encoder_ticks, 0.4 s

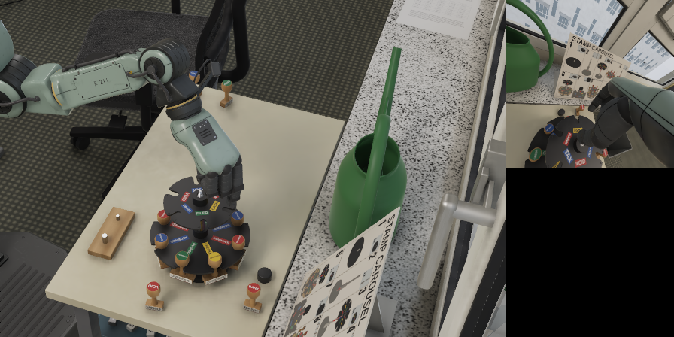R joints -13 14 104 -19 -87 33, 648 85 957, 2 5 -100, 92 -40 0, 29, tips 19 23 149, 19 90 150, 8 52 88, -13 49 78. Torso joints 724. Camera 1156 -827 2032, -31 64 -70, 88 47 4
1896,2212,3236,1830,1063,2428,29,19,23,149,19,90,150,8,52,88,-13,49,78,724

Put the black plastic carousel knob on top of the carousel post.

2000,2245,3173,2106,1153,2090,29,19,22,149,19,90,150,8,52,89,-13,49,80,724
